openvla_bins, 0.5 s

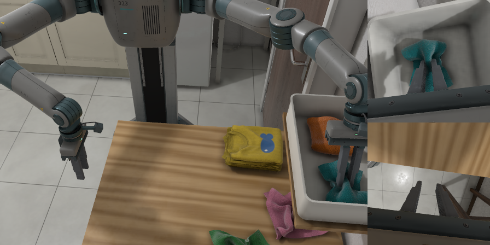R -344 164 1277, 0 75 66, -9 66 -75, 37. L 423 153 987, 2 89 45, -99 -3 10, 15. Base. Camera 1184, -1 -68 -74

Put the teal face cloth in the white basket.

128 128 128 128 128 128 73 127 130 134 128 128 129 17 128 128 128
